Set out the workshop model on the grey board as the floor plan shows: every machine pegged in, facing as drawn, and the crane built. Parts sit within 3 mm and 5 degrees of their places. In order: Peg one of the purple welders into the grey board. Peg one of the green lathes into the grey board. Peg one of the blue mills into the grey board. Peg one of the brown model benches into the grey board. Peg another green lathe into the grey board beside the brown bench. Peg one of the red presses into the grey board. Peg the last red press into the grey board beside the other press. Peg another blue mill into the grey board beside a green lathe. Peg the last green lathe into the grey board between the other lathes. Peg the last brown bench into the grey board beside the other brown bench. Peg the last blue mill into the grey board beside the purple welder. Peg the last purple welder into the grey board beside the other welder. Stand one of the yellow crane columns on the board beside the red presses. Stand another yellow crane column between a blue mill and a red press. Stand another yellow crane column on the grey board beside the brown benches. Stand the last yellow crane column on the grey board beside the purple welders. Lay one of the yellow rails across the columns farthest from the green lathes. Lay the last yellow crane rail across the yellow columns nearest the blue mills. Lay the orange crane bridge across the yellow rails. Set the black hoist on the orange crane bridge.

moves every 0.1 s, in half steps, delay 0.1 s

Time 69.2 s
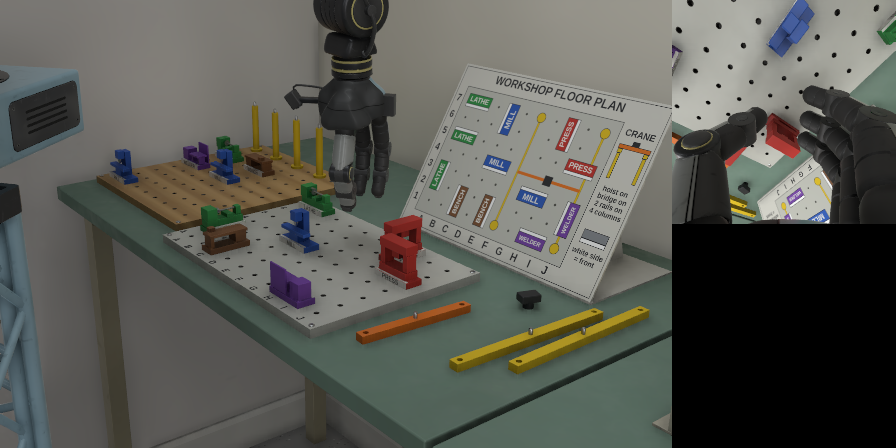C520 R502606587501600505514495599037t500469676i530529678m500529678r470529678e462434549

R431500610502420501500
R431500610502420501500
R432500608500422500500
R432500608500422500500
R431500610502420501500e509528537
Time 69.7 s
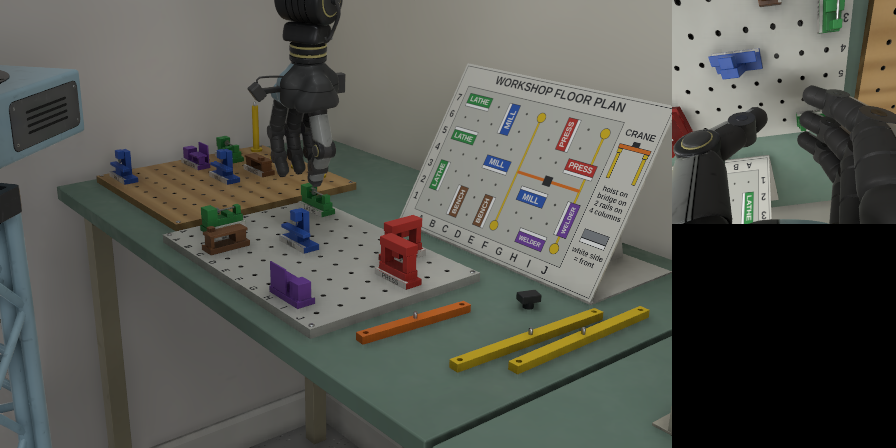C520 R482606617497600504441495581037t500469676i530529678m500529678r470529678e460438561

R432500608502420501500e513534539
R432500608500422500500
R430500612500420500500
R431500610500420500500
R432500608502422501500
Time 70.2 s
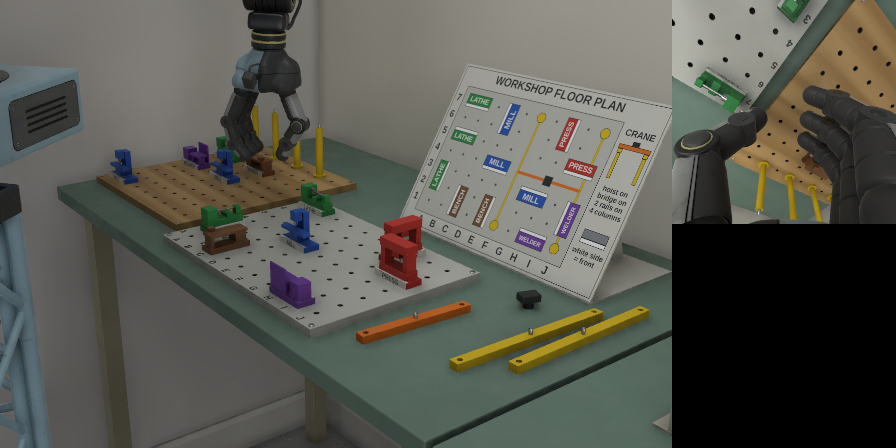C520 R463606647494600500401495516037t500469676i530529678m500529678r470529678e462449575

R431500606502424501500
R435500601500426500500
R443502587501436498500
R455504569503452499500
R471514545502468501500
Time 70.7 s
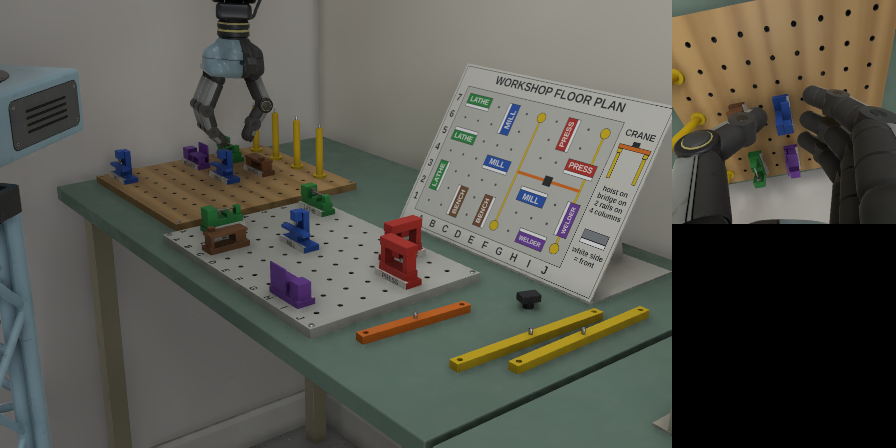C520 R446607673496600496413494451037t500469676i530529678m500529678r470529678e460462590

R486528525502482501500
R492534512503492499500
R496528502
R500516500500500500500
hold
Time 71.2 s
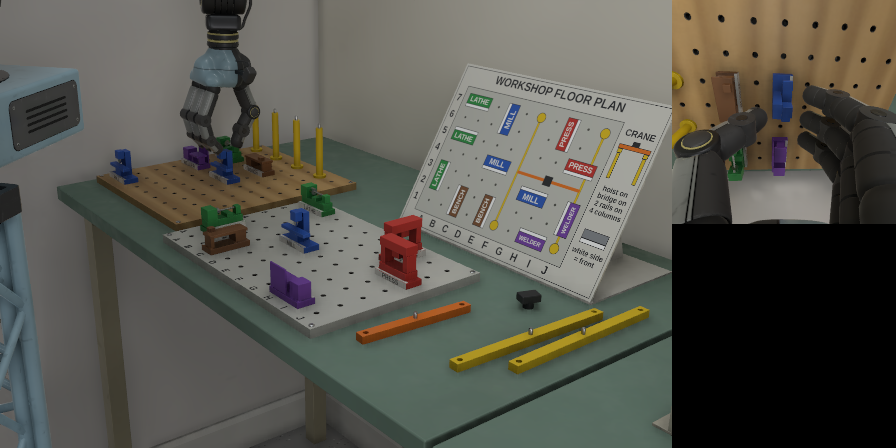C520 R443614678496600496420494441037t500469676i530529678m500529678r470529678e461469594

hold
hold
R500504500
R500512500
R498522499
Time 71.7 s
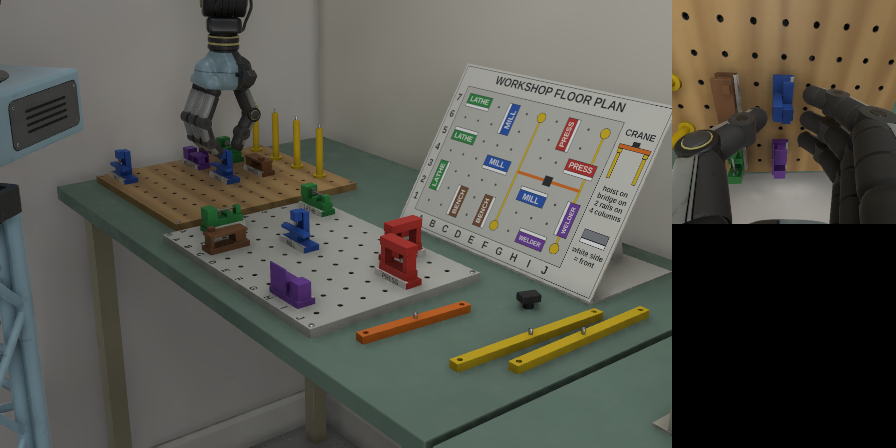C520 R443615678496600496420494441037t500469676i530529678m500529678r470529678e461470595

R498530499t500502500i500498500m500499500r500498500
R500534500t500505500i500495500m500495500r500495500
R502532501i500495500r500495500
R500524500t500505500i500495500m500495500r500495500
R498514499t500505500i500495500m500495500r500495500
